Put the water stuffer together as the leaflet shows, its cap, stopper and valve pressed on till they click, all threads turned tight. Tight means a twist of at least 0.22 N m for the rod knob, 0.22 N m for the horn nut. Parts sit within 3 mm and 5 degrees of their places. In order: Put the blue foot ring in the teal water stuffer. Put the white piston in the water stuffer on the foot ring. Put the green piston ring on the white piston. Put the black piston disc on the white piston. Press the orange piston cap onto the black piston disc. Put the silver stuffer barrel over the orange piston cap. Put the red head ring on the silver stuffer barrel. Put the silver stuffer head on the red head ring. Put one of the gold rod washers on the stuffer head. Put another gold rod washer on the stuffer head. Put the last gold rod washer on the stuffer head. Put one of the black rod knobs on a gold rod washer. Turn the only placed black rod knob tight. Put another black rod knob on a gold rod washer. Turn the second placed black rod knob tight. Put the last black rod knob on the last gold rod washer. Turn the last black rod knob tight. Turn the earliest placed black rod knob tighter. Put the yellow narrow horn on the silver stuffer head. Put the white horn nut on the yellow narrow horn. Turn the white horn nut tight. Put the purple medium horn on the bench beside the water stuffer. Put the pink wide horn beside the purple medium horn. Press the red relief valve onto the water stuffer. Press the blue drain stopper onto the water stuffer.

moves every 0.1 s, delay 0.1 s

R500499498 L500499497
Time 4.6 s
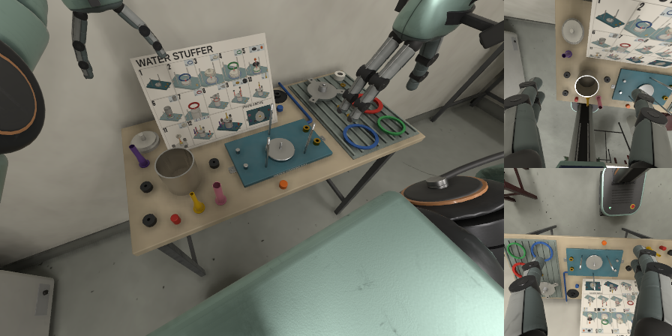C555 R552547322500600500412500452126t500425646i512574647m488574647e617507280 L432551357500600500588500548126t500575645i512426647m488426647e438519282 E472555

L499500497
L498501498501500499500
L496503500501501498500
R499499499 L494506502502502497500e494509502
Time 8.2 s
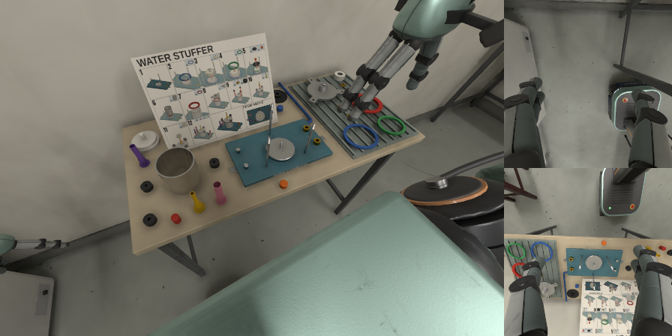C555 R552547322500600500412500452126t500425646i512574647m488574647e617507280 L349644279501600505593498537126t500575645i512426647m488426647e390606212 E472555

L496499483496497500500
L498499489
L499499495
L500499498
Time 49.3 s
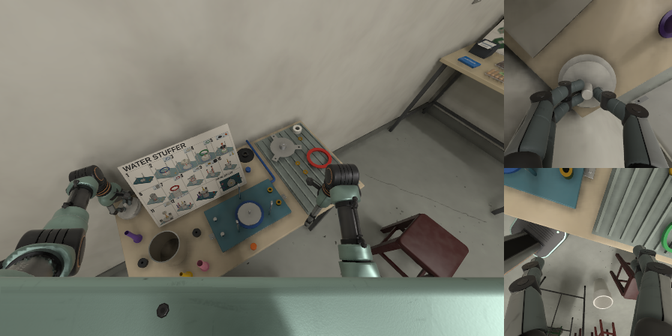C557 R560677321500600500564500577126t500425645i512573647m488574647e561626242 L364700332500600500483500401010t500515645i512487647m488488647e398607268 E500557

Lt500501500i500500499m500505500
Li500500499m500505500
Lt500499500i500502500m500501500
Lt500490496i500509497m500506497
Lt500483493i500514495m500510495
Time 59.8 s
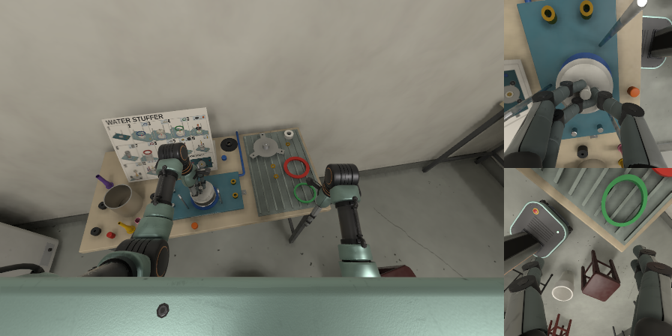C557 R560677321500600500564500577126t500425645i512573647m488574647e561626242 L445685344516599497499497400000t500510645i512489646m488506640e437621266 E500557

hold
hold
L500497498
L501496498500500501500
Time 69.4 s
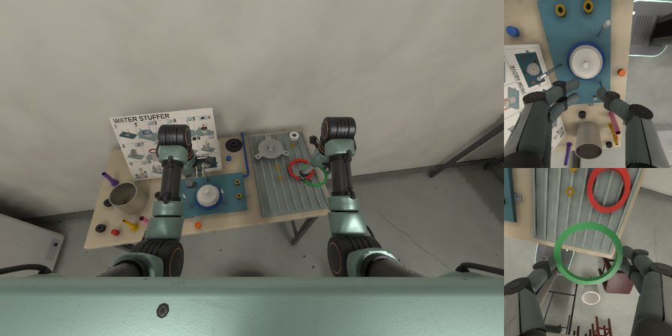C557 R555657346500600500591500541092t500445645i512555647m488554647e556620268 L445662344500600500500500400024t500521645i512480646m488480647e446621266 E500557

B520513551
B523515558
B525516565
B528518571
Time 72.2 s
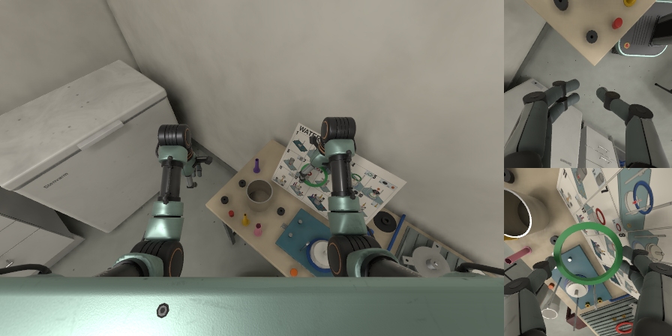C557 R556659345500600500591500541092t500445645i512555647m488554647e556620268 L446662343500600500500500400024t500521645i512480646m488480647e446621266 E500557

R504521474500501500500
R507508458
R509497448500502500500
R509491445500502500500
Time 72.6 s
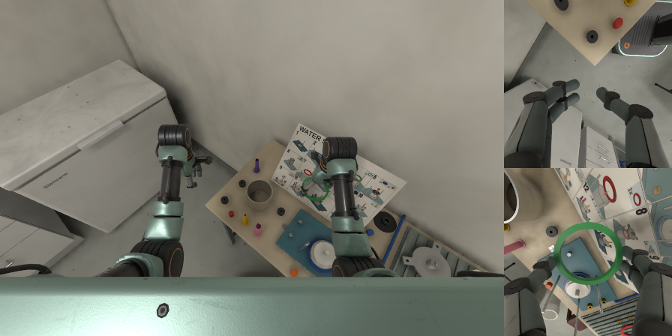C557 R558665332500600500591500540092t500445645i512555647m488554647e558624257 L446662343500600500500500400024t500521645i512480646m488480647e446621265 E500557

R508488446500502500500
R508489449
R508491450499501500500
R508493449499502500500
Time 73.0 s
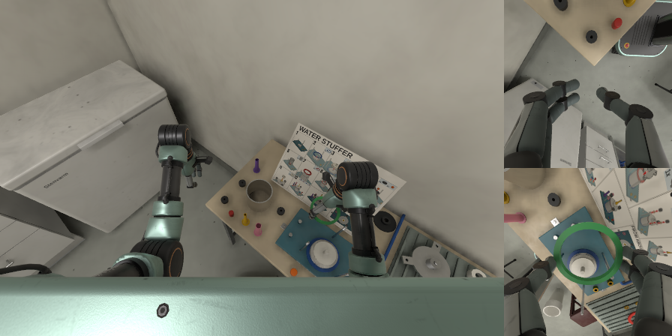C557 R562660307500600500593500538092t500445645i512555647m488554647e566626231 L446662344500600500500500400024t500521645i512480646m488480647e446621266 E500557

R508500453
R507508458500501500500
R505516468500501500500
R503519479
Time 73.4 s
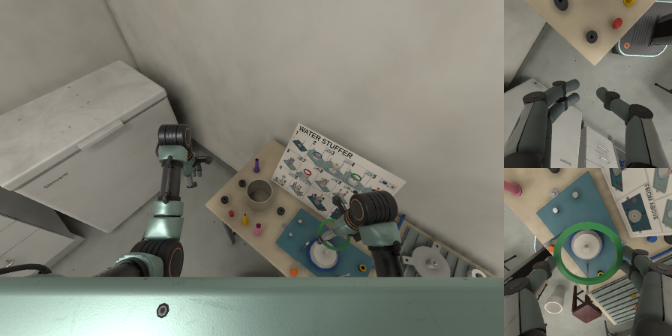C557 R565662291500600501593500536092t500445645i512555647m488554647e574622216 L446662344500600500500500400024t500521645i512480646m488480647e445621266 E500557

R502520487499501500500
R501519493
R500517495
R500515496
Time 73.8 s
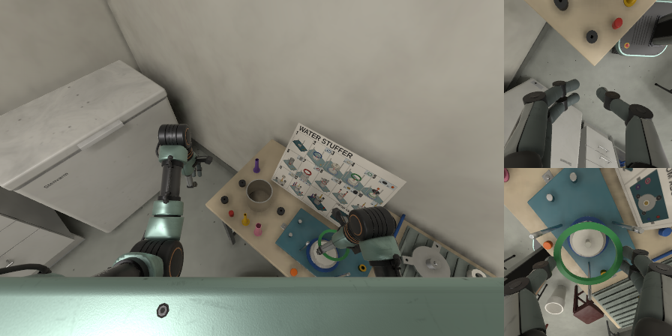C557 R566671286500600500594500535092t500445645i512555647m488554647e576619208 L446662344500600500500500400024t500521645i512480646m488480647e445621266 E500557

R500513497
R500512497
R499512498
R499512499
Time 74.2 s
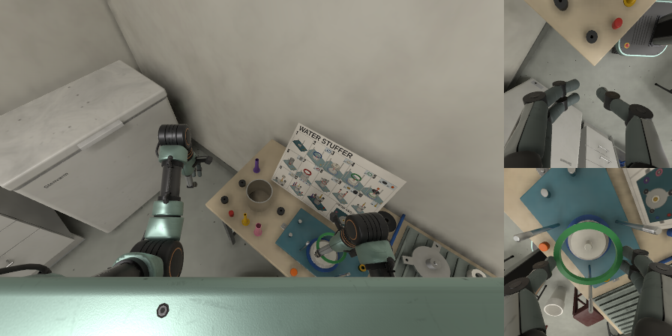C557 R566677285500600500594500535092t500445645i512555647m488554647e574619207 L446662344500600500500500400024t500521645i512480646m488480647e445621266 E500557

R500512500
R500512499
R500512499
R500512499
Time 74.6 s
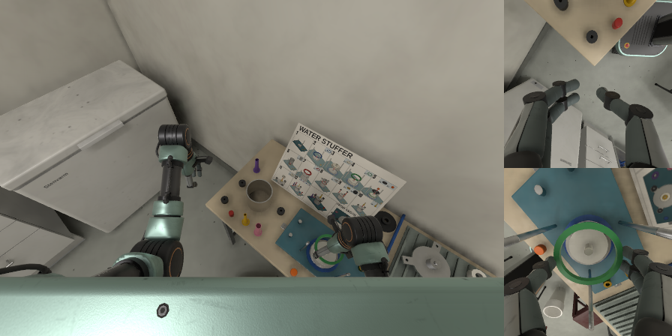C557 R566683285500600499594500535092t500445645i512555647m488554647e572619206 L446662344500600500500500400024t500521645i512480646m488480647e445621266 E500557

R500512499501500500500
R499512499
R499512499
R500511500
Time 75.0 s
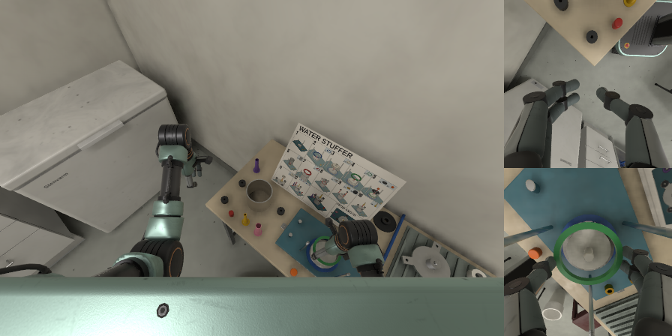C557 R566688285500600500594500535092t500445645i512555647m488554647e571619206 L446662344500600500500500400024t500521645i512480646m488480647e445621266 E500557

R500509499
R500506499
hold
R500500500
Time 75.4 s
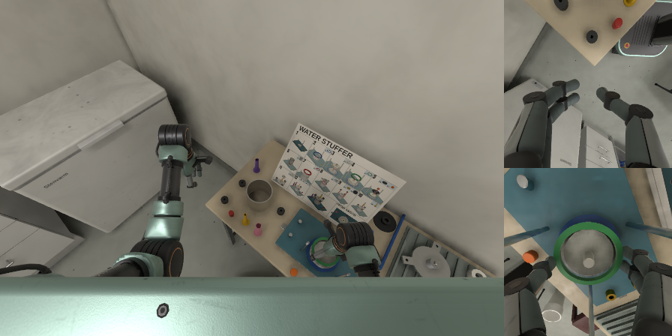C557 R566692285500600500594500535092t500445645i512555647m488554647e570620207 L446662344500600500500500400024t500521645i512480646m488480647e445621266 E500557

R500500500
hold
R499500499
hold
hold
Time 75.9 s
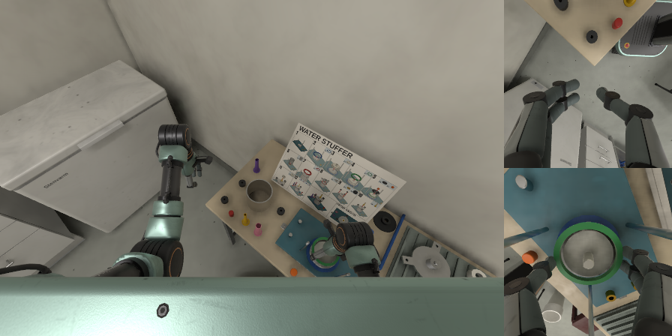C557 R566693285500600500594500535092t500445645i512555647m488554647e570620207 L446662344500600500500500400024t500521645i512480646m488480647e445621266 E500557

hold
R500500498
R501502497
R501503496501500501500
R501504497
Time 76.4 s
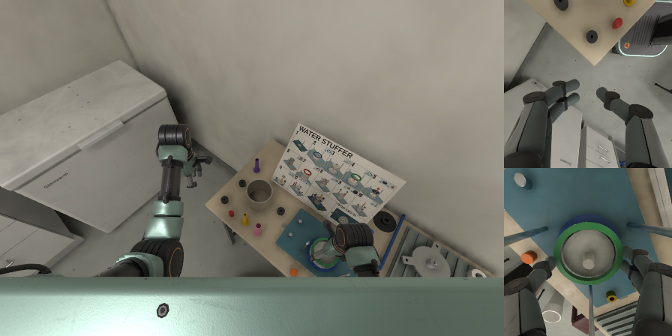C557 R566693285500600501594500535092t500445645i512555647m488554647e570620207 L446662344500600500500500400024t500521645i512480646m488480647e445621266 E500557

R500505498
R500505499
R500504499
R500503499
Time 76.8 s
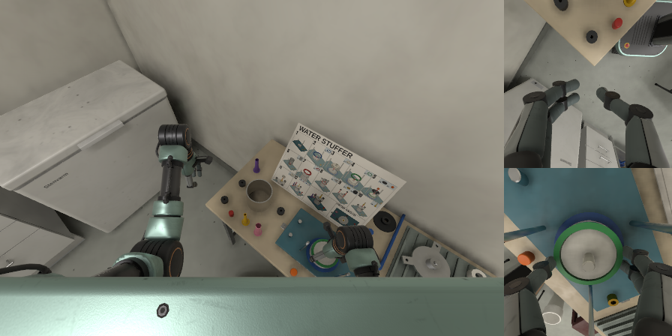C557 R566696284499600501594501535092t500445645i512555647m488554647e570619206 L446662344500600500500500400024t500521645i512480646m488480647e445621266 E500557

hold
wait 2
Rt500505500i500495500m500496500
R499498499t500501500i500500501m500500501
Rt500499500i500502500m500502500
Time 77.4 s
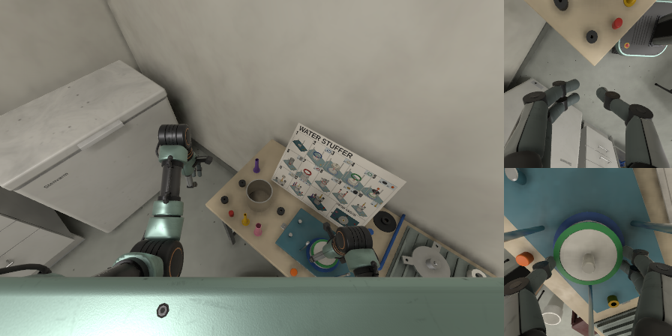C557 R566697284499600501594500535093t500444645i512555647m488554647e570619207 L446662344500600500500500400024t500521645i512480646m488480647e445621266 E500557

R500497499t500498500i500503500m500503500
R500491499t500496500i500503500m500503500
R500486499t500494500i500505500m500505500
R500489499i500503500
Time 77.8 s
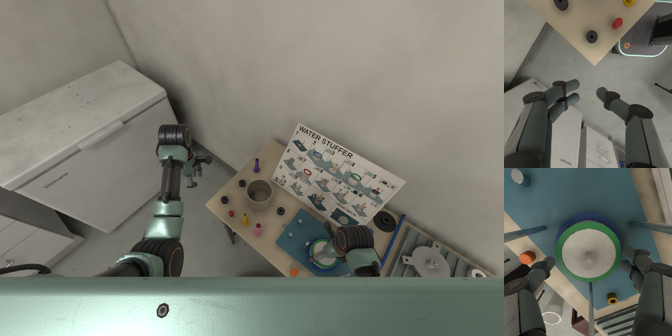C557 R566694284499600501594500535100t500441645i512559647m488558647e570619206 L446662344500600500500500400024t500521645i512480646m488480647e445621266 E500557

R500493499
hold
Rm500501500
hold
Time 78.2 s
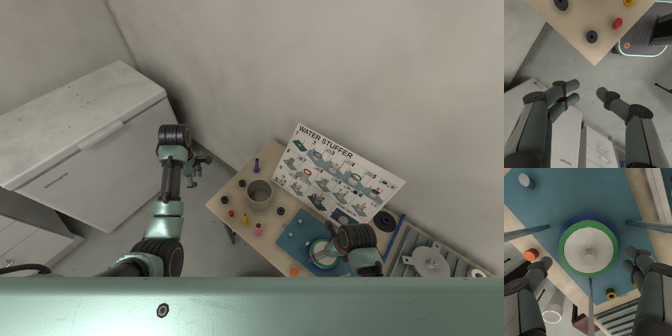C557 R566691284499600501594500535107t500437645i512561647m488561647e571619206 L446662344500600500500500400024t500521645i512480646m488480647e445621266 E500557

hold
R502483499500499500500t500505500i500497499m500497499
R506469499500497499500t500513500i500489499m500489499
R521471498500490499500i500489500m500489500
R537480497499483500500t500508500i500488500m500487500
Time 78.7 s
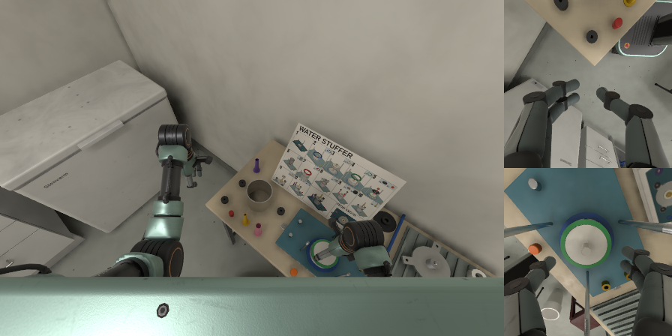C557 R571682284500600501591499542088t500447645i512552646m488553646e581616205 L446662344500600500500500400024t500521645i512480646m488480647e446621266 E500557

R547492497499479500500t500504500i500488500m500487500
R552502497500476500500t500504500i500488500m500488500
R554506497500475500500t500506500i500488500m500488500
R553506497500475500500t500508500i500488500m500488500
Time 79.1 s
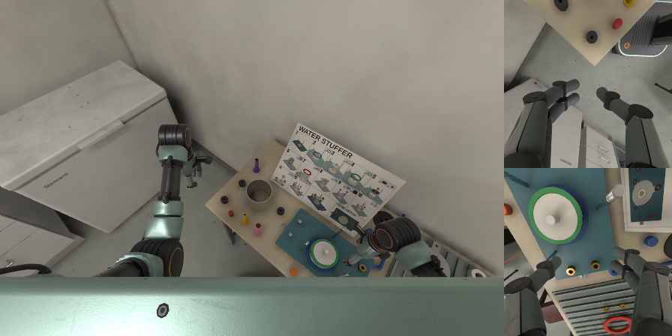C557 R592682283500600500571500570068t500453645i512539647m488538646e612599210 L445662344500600500500500400024t500521645i512480646m488480647e445621266 E500557

R552506498500475500500t500509500i500494500m500495500
R553507500501474500500t500510500i500495500m500495500
R552507506501474500500t500512500i500496500m500496500
R550507512500474499500t500502500
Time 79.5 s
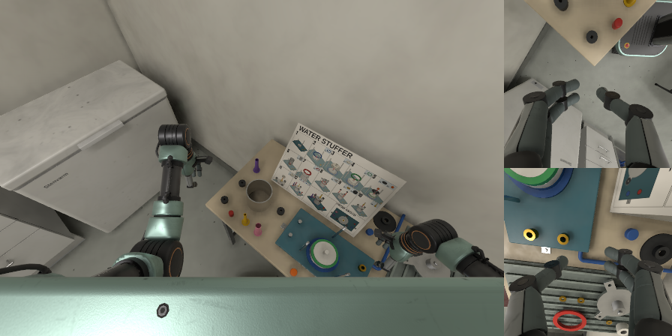C557 R613685284499600500544500590051t500463645i512531647m488531646e625585216 L446662344500600500500500400024t500521645i512480646m488480647e445621266 E500557

R546507521500473499500t500502500m500498500
R541507529500473499500t500502500m500499500
R530506537500476499500t500508499i500496499m500496499
R521505545500478499500t500501500i500499500m500499500
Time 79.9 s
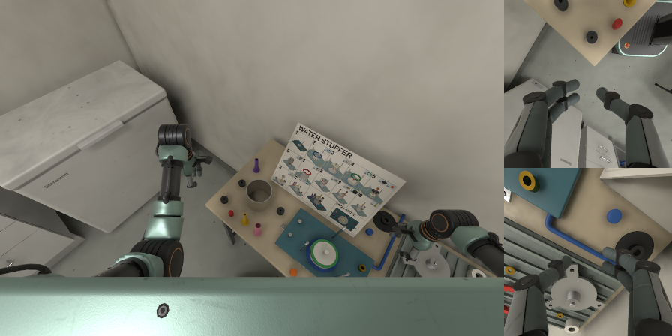C557 R632688295500600500506500600044t500468646i512529647m488529646e624589224 L445662344500600500500500400024t500521645i512480646m488480647e445621266 E500557

R514504549501480499500t500501500i500501500m500501500
R511505550501482499500
R507509536500487499500
R503512522500492499500
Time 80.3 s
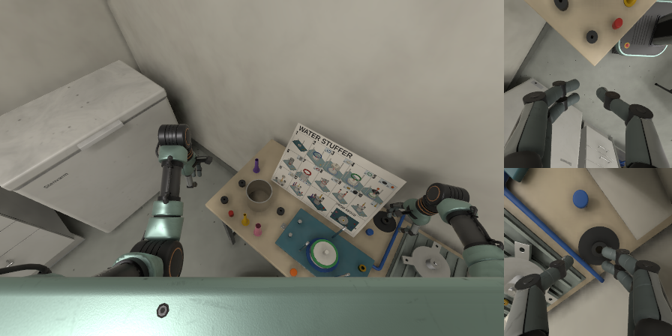C557 R639691315499600500479499598041t500470645i512529646m488528646e614603242 L445662344500600500500500400024t500521645i512480646m488480647e445621266 E500557

R501510508500496499500
R499506501
hold
hold
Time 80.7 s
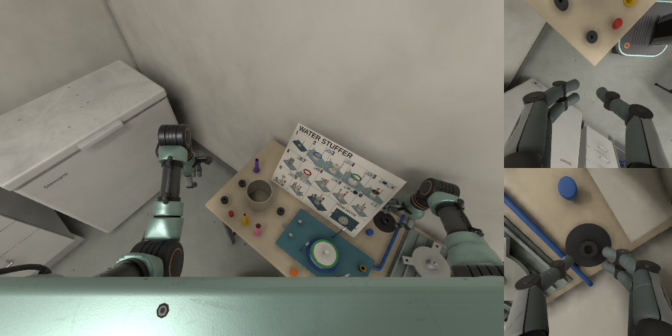C557 R640696319499600500473500596042t500470645i512529646m488529646e609606252 L445662343500600500500500400024t500521645i512480646m488480647e445621266 E500557

hold
hold
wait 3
R499498499
hold
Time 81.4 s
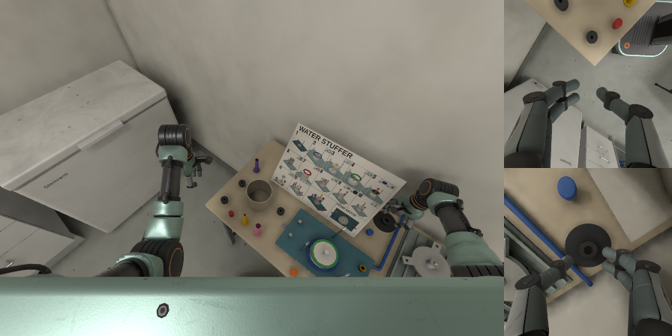C557 R640695319500600500473500596042t500470645i512529646m488529646e609607252 L445662344500600500500500400024t500521645i512480646m488480647e445621266 E500557

hold
R498508499
R497517498
R497519498
R499515498
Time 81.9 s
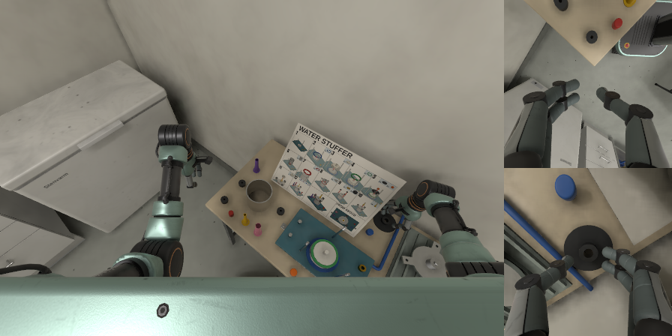C557 R639699319500600500473500596042t500470645i512529646m488529646e607608254 L445662344500600500500500400024t500521645i512480646m488480647e445621266 E500557

R499510499
R499504499
hold
hold
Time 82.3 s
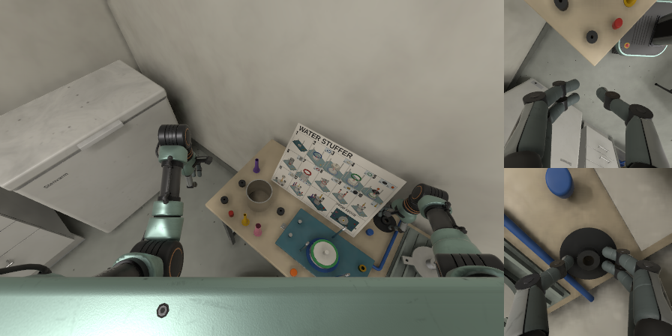C557 R639705319500600500473500596042t500470645i512529646m488529646e605608257 L445662344500600500500500400024t500521645i512480646m488480647e445621266 E500557

R499499499t500504500i500496500m500497500
Rt500505500m500496500
Ri500495500m500496500
Rt500505500i500496500m500496500
Rt500504500i500496500m500496500
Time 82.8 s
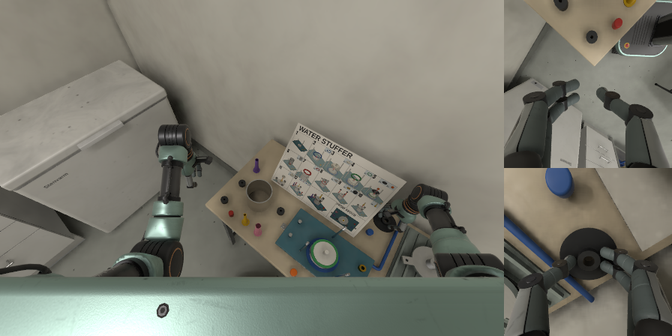C557 R639705319500600500473500596034t500474645i512525646m488525646e604608257 L445662344500600500500500400024t500521645i512480646m488480647e445621266 E500557

Rt500505500i500496500m500496500
Rt500505500i500496500m500496500
Rt500501500i500499500m500501500
Rt500508497i500493498m500494498
Rt500517493i500487495m500487496
Rt500523490i500481493m500482494
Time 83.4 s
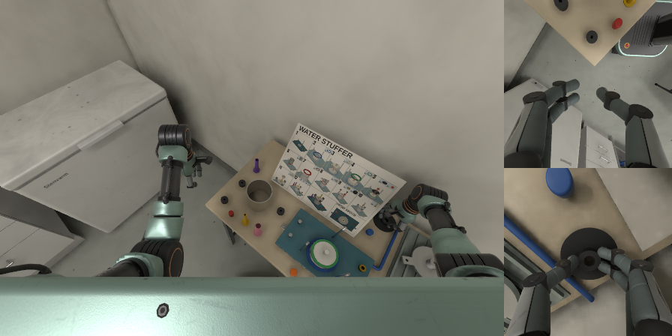C557 R639705319500600500473500596025t500479645i512522647m488521646e605608257 L446662344500600500500500400024t500521645i512480646m488480647e445621266 E500557

hold
R499496498
R498483496
R496470492
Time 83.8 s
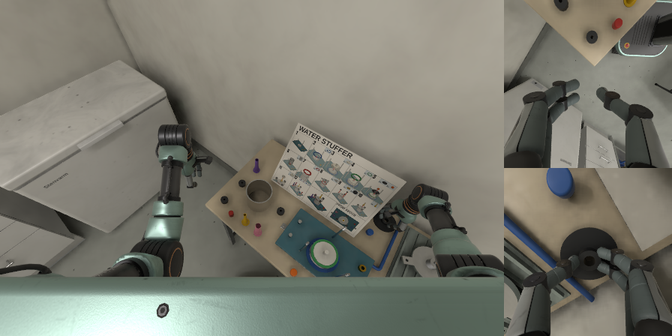C557 R639704318500600500473500596023t500480645i512521646m488520646e605608257 L446662344500600500500500400024t500521645i512480646m488480647e445621266 E500557

R489470479
R481476465500500500500
R476483458
R474488455
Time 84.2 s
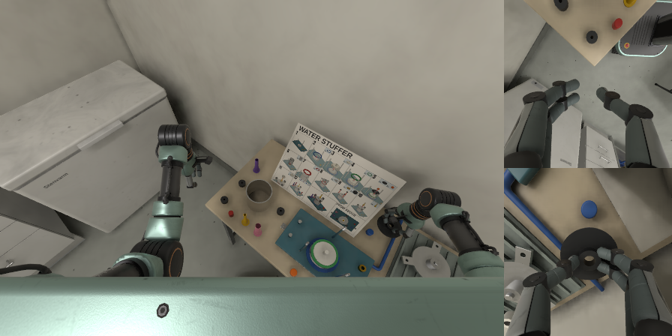C557 R633692308501600500473500596023t500480645i512521646m488520646e613605239 L445662344500600500500500400024t500521645i512480646m488480647e445621266 E500557

R472491454
R470490456
R466490462
R460490467500500501500
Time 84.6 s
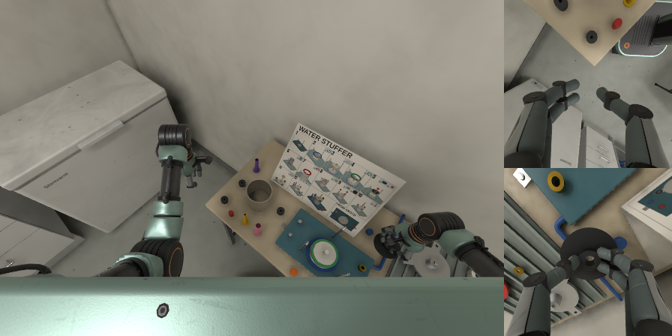C557 R619688287501600500473500596023t500480645i512521646m488520646e623589219 L445662344500600500500500400024t500521645i512480646m488480647e445621266 E500557

R455489474
R452489483
R449490492
R448490500
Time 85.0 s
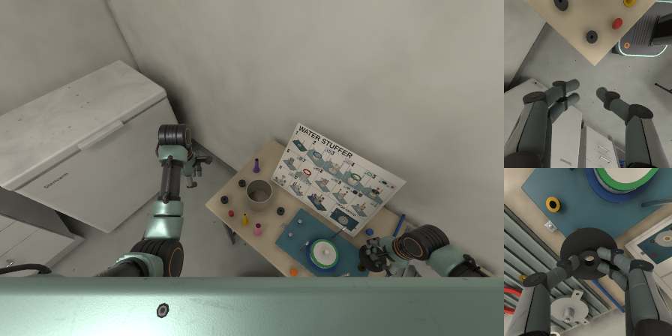C557 R602684279500600500473500596023t500480645i512521646m488520646e622587213 L445662344500600500500500400024t500521645i512480646m488480647e445621266 E500557

R448490506
R448491509
R451491510
R458492509
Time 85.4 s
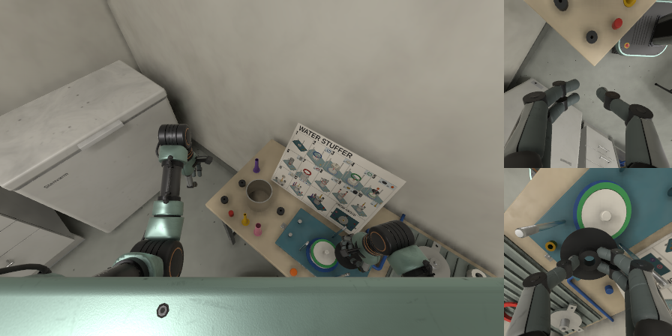C557 R580681282500600500473500596023t500480645i512521646m488520646e600607206 L446662344500600500500500400024t500521645i512480646m488480647e445621266 E500557

R466495507
R475498504
R486504501
R495509500
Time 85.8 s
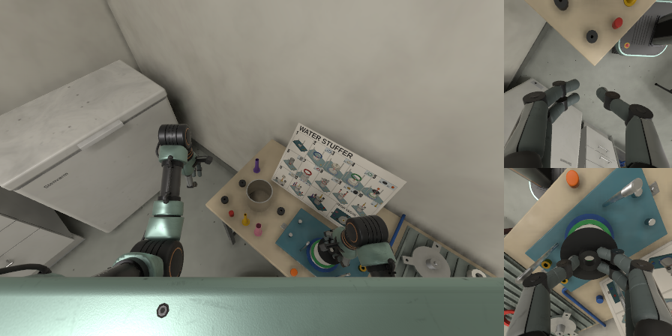C557 R566680285500600500473500596023t500480645i512521646m488520646e574618206 L446662344500600500500500400024t500521645i512480646m488480647e446621266 E500557

R500510499
R500507499
R500503499
R500501499
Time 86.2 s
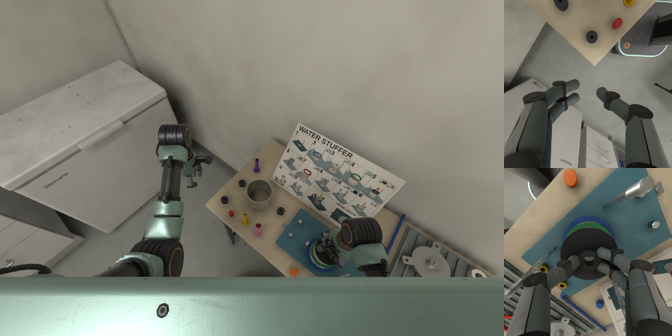C557 R566683285500600500473500596023t500480645i512521646m488520646e572619206 L446662344500600500500500400024t500521645i512480646m488480647e445621266 E500557

R500500499
R500500499
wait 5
R500500499
hold
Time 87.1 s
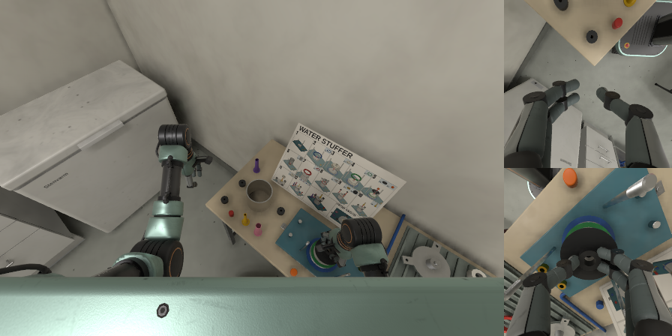C557 R566684285500600500473500596023t500480645i512521646m488520646e572619206 L446662344500600500500500400024t500521645i512480646m488480647e445621266 E500557

hold
hold
R500500499
R500502498
R500504498
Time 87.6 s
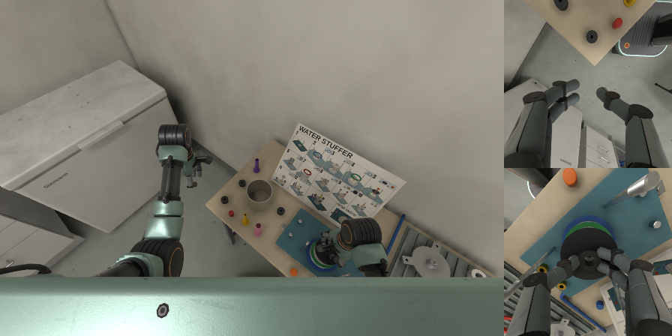C557 R566684285500600500473500596023t500480645i512521646m488520646e572619206 L446662344500600500500500400024t500521645i512480646m488480647e445621266 E500557

R499505499
R499505499
R500505499
R500505499
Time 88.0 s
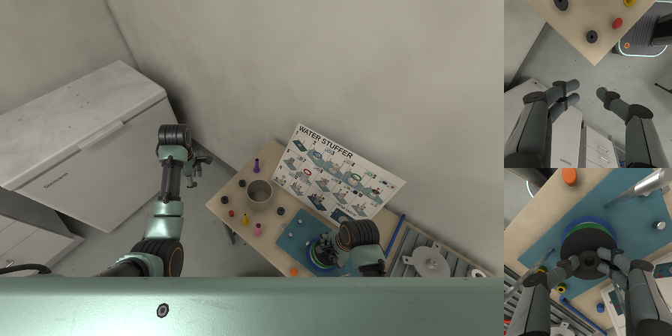C557 R566687285500600500473500596023t500480645i512521646m488520646e572619206 L446662344500600500500500400024t500521645i512480646m488480647e445621266 E500557

R500504499
R500504499
R500505499
R499505499
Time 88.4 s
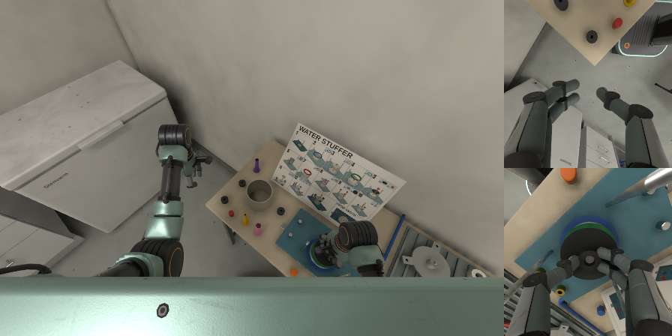C557 R566689285500600500473500596023t500480645i512521646m488520646e571619206 L446662344500600500500500400024t500521645i512480646m488480647e445621266 E500557

R499505499
R500505499
R500505499
R500503499
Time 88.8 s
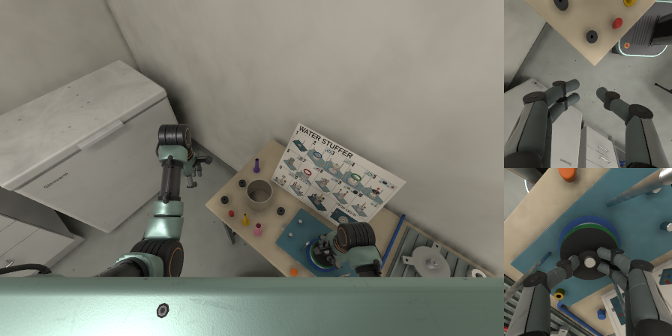C557 R566692285500600500473500596023t500480645i512521646m488520646e571619206 L446662344500600500500500400024t500521645i512480646m488480647e445621266 E500557

R500502499
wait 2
Rt500518493i500485495m500487496
Rt500507498i500494499m500495499
R500499500t500499500i500501500m500501500
R500496499t500498500i500502500m500502500
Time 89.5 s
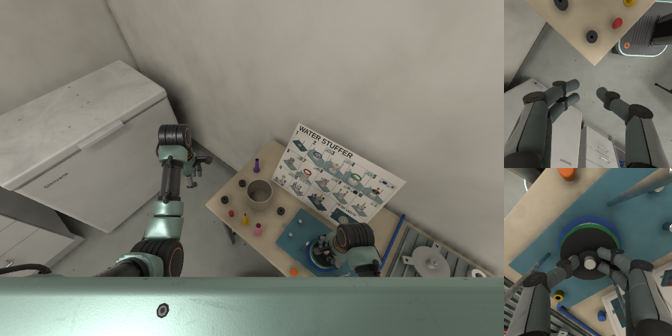C557 R566693285500600500473500596024t500480645i512521646m488520646e570619207 L446662344500600500500500400024t500521645i512480646m488480647e446621266 E500557

R500482499t500497500i500503500m500503500
R500466499t500497500i500504500m500504500
R501453500500499500500t500494500i500505500m500505500
R505448502500496500500m500505500
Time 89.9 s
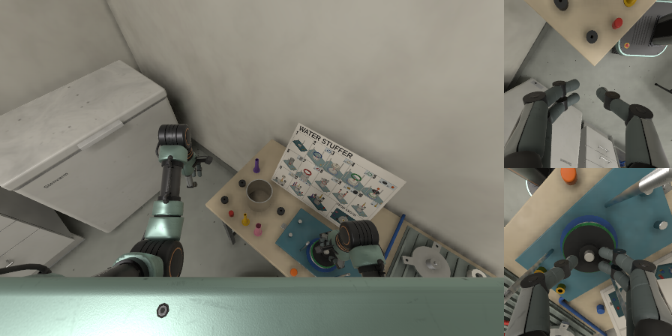C557 R566685285500600500473500596031t500476645i512525647m488524646e572619206 L446662344500600500500500400024t500521645i512480646m488480647e445621266 E500557

R516454508500489500500t500496500
R528465515500481500500
R538478521499475500500
R544487524499471500500
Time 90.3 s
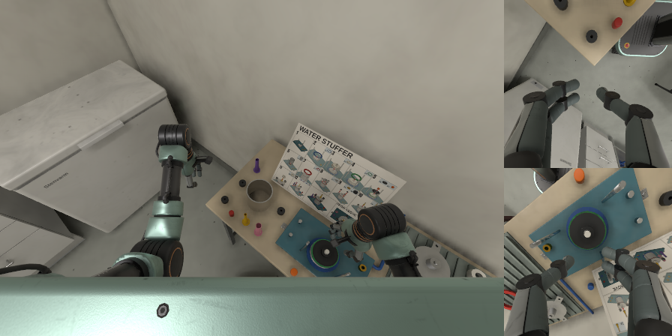C557 R573666289500600501458500591040t500471645i512528647m488528646e592614212 L446662344500600500500500400024t500521645i512480646m488480647e446621266 E500557

R538493520500474500500
R529495516501479500500
R517496509501487500500 L498499498
R509497504500493500500
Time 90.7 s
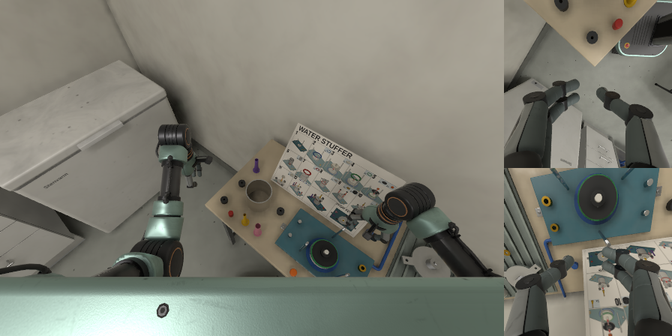C557 R589663298500600500427500569041t500471645i512528647m488529646e615600222 L445662344500600500500500400024t500521645i512480646m488480647e445621266 E500557

R503498501500497500500
hold
hold
hold
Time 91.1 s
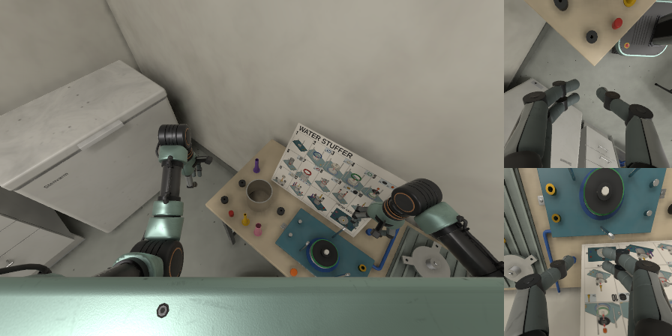C557 R592662299500600500423500563041t500471645i512528647m488529646e618598224 L446662344500600500500500400024t500521645i512480646m488480647e445621266 E500557

hold
B499504499
B496513496
B493525492
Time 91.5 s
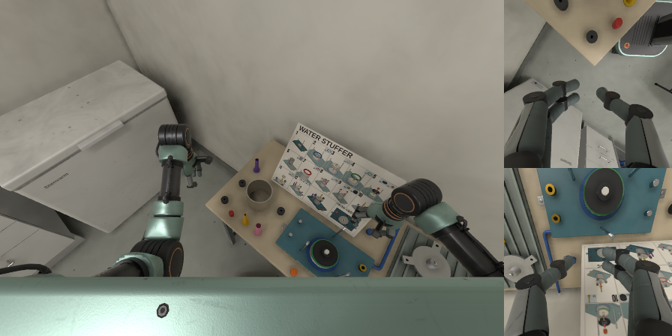C557 R591662299499600500423500564041t500471645i512528647m488529646e618598225 L445662344500600500500500400024t500521645i512480646m488480647e445621266 E500557

B491536488
R494497497 B489546485
B487554483
B486558482
